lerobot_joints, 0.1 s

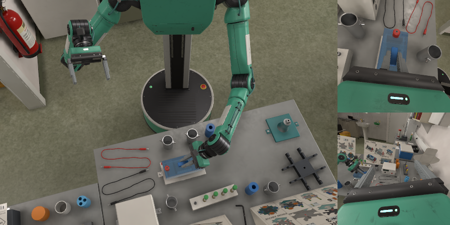R joints 30 42 12 140 -128 82 1, 527 -318 474, 93 29 -21, 35 -88 32, 110. L joints 45 11 -31 69 63 -75 130, 734 27 92, 18 -67 -72, -96 -27 0, 17. Torso joints 758. Camera 1096 -9 1361, -44 -2 -90, -1 100 -2
{"right_j1.pos": 29.6, "right_j2.pos": 42.2, "right_j3.pos": 12.0, "right_j4.pos": 140.5, "right_j5.pos": -128.1, "right_j6.pos": 82.1, "right_j7.pos": 0.9, "right_grip.pos": 100, "left_j1.pos": 44.7, "left_j2.pos": 10.5, "left_j3.pos": -31.3, "left_j4.pos": 69.0, "left_j5.pos": 62.9, "left_j6.pos": -74.8, "left_j7.pos": 130.2, "left_grip.pos": 16, "t1.pos": 758.0}

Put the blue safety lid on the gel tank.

{"right_j1.pos": 29.7, "right_j2.pos": 42.2, "right_j3.pos": 11.9, "right_j4.pos": 140.5, "right_j5.pos": -128.2, "right_j6.pos": 82.2, "right_j7.pos": 1.0, "right_grip.pos": 64, "left_j1.pos": 44.5, "left_j2.pos": 10.6, "left_j3.pos": -31.4, "left_j4.pos": 69.0, "left_j5.pos": 62.8, "left_j6.pos": -74.7, "left_j7.pos": 130.2, "left_grip.pos": 37, "t1.pos": 757.8}
